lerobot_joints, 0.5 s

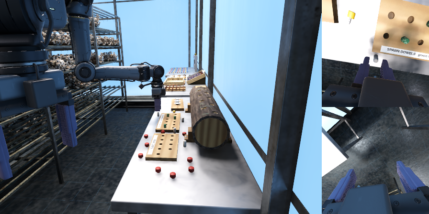R joints 90 41 -110 80 -71 3 130, 547 -304 232, 0 0 -100, 0 -100 0, 94. L joints -6 -5 47 99 9 -91 -33, 265 510 48, 0 0 -100, 39 -92 -1, 28. Torso joints 639. Base. Camera 860 -460 381, -49 83 -28, 86 50 -4
{"right_j1.pos": 89.8, "right_j2.pos": 40.7, "right_j3.pos": -109.5, "right_j4.pos": 80.2, "right_j5.pos": -70.6, "right_j6.pos": 3.2, "right_j7.pos": 130.0, "right_grip.pos": 100, "left_j1.pos": -5.6, "left_j2.pos": -5.3, "left_j3.pos": 46.6, "left_j4.pos": 98.6, "left_j5.pos": 9.1, "left_j6.pos": -90.8, "left_j7.pos": -32.8, "left_grip.pos": 29, "t1.pos": 639.3, "forward.pos": 0.0, "left.pos": 0.0, "turn_left.pos": 0.0}

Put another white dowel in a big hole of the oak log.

{"right_j1.pos": 89.8, "right_j2.pos": 40.7, "right_j3.pos": -109.5, "right_j4.pos": 80.2, "right_j5.pos": -70.6, "right_j6.pos": 3.2, "right_j7.pos": 130.0, "right_grip.pos": 100, "left_j1.pos": -4.9, "left_j2.pos": -5.4, "left_j3.pos": 46.9, "left_j4.pos": 95.2, "left_j5.pos": 8.9, "left_j6.pos": -87.8, "left_j7.pos": -32.9, "left_grip.pos": 29, "t1.pos": 639.3, "forward.pos": 0.0, "left.pos": 0.0, "turn_left.pos": 0.0}
